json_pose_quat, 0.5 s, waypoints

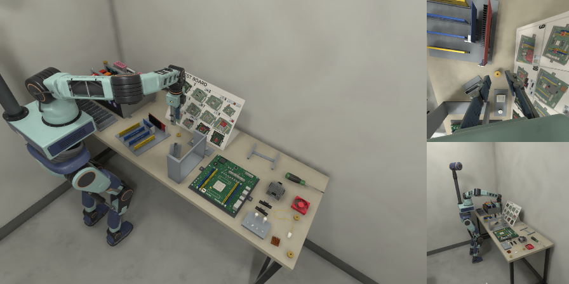R 448 -263 119, 0 2 -100, 97 26 1, 42. Base. Camera -302 -895 1009, 61 31 -73, 55 -83 11
{"arm": {"position": [0.448, -0.263, 0.119], "rotation": [0.004, -0.609, -0.793, -0.008], "gripper": 0.042}, "base": [0.000, 0.000, 0.000]}

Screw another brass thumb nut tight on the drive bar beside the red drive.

{"arm": {"position": [0.446, -0.283, 0.061], "rotation": [0.000, -0.610, -0.792, -0.005]}}
